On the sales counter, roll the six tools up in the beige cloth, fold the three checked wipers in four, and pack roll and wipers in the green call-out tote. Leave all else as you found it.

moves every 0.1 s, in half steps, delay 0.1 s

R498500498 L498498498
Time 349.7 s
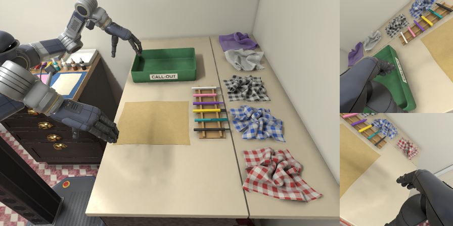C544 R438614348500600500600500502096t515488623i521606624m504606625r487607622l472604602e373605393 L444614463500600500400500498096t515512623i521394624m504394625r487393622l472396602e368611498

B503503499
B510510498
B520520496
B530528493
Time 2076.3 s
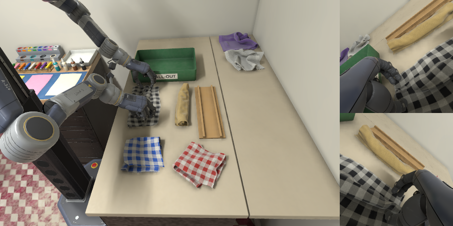C544 R463653404516599506599484505038t515520624i524573625m506574625r490540566l479540559e415587324 L461653457516599494401516504038t515480624i524427625m506427625r490459565l479461559e381585522

R504494498 L504496498502500504500
R504492500500500504500 L504492498
R504488498500500504500 L504488500500500504500
R504486498500498504500e514486497 L504486500500500504500
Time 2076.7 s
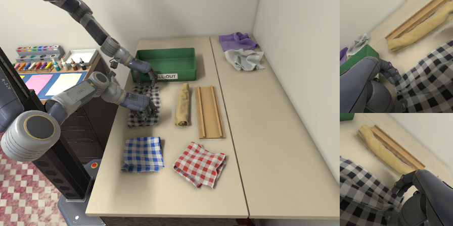C544 R465652404513599505599487505038t515520624i524573625m506574625r490540566l478539559e417586324 L463652457513599495401513504038t515480624i524427625m506427625r490460566l479461560e383584522

R504486500500498504500e514486499 L504486498500500504500
R504486500500500504500e510490500 L504486498500500504500
R504486498500500506500 L504484498500500506500
R504486498500500506500 L504484498
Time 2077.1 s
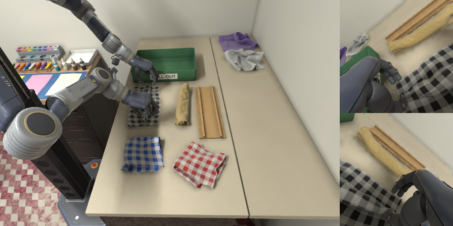C544 R466649404509599505599490506038t515520624i524573625m506574625r490540566l478539559e419584324 L464649457510599494401510504038t515480624i524427625m506427625r490460566l479461560e387582524

R504486498500500504500 L504486498502502504500
R502488498500500502500 L502490498
R502492498500500502500 L502492500500500502500e516488505
R500496500
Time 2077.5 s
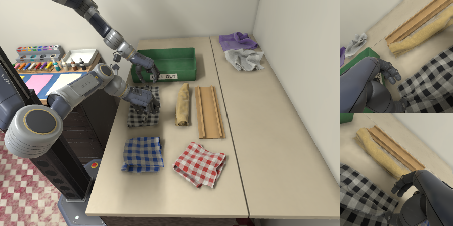C544 R467646404506600505600494506038t515520624i524573625m506574625r490540566l478539559e420582324 L465646457506600495400507505038t515480624i524427625m506427625r490460566l479461560e391580525

hold
hold
hold
R494500498t500501500 L494498500t500499500
R490500500t500506499i500498500m500498500r500500499l501500499 L490498500t500494499i500503499m500503499r500500499l500500499
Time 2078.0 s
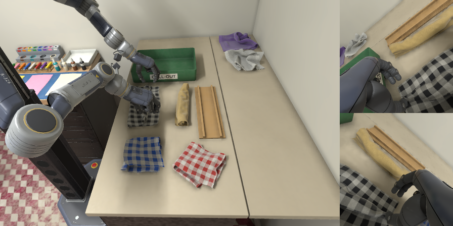C544 R467646404505600505600494506038t515520624i524573625m506574625r490540566l478539559e421582324 L465646457506600494400506505038t515480624i524427625m506427625r490460566l479461560e392578525

R484500501t500503500r499500500l501500500 L482500497t500497500i500503500m500503500r500499500l501500500
R478500501502498500500t500503500i500499500r499500500 L476500495500502502500t500497500i500502500m500502500
R474500501t500508498i500496499m500496499r500500498l500500499 L474500497t500492499i500504500m500504499r500499498l500500498
R474500501502498500500t499500500i500500501m500500501r501500500l500500501 L474500499t500499500i500500501m500501500r500501500l500500501
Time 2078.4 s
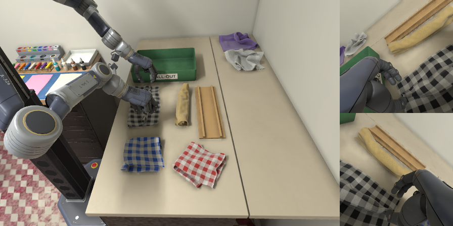C544 R464646405505600506600495506033t515524624i524572625m506572625r490540566l479539559e419583323 L462646457505600494400505505032t515476624i524429625m506429625r490459566l479461559e390578525

R474500503t500506499i500497500m500497500r500500499l500500499 L474500497498502500500t500493499i500503499m500504499r500500499l500500499
R474500503500498502500t500496502i500500501m500499501r500500501l500500501e500498498 L474500497t500504501i500499500m500499501r500500502l500500501
R474500503500496502500t500503500i500498499m500497499e502498498 L474500499500502502500r500500501
R474500503t500496501i500500501m500500501r500500501e496502496 L472502497500502502500i500499501
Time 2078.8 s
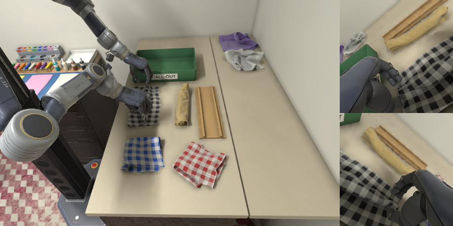C544 R458646405504600506600495508027t515527624i524569625m506569625r490540565l479539559e418583322 L456646457505600493400505506026t515472624i524431625m506432625r490460565l479461559e385578527

R474502501502498500500i501500500m500501500e494504498 L472502497
R474502503i500500501m500501500 L474500497
R478504501 L476502499500502500500
R480506501 L480506499
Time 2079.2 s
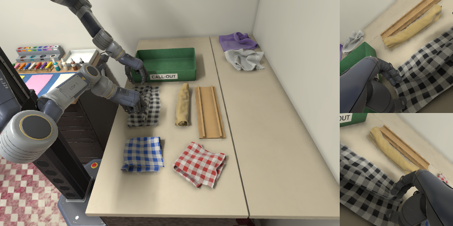C544 R453647406504600507599495510030t515525624i524569626m506569625r490540566l478539560e416585322 L451647456504600493400505507030t515476624i524431626m506430625r490460566l478461559e381577527

R484508501 L484508499
R486510499i500500499 L486510499
R486512499 L486512499
R486510499 L486512499
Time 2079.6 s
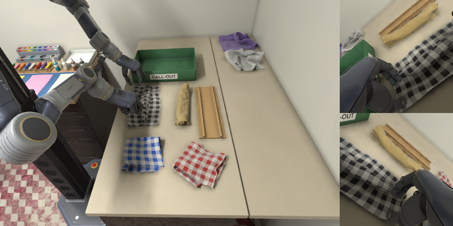C544 R450649406504600507599495510030t515524624i524569626m506569625r490540566l478539560e415586322 L448648456504600493400505508030t515476624i524431626m506430625r490460566l478461559e379578527

R486510499500498500500 L486510499
R488510500 L488508500
R492506500 L490506500
R494504500 L494504500
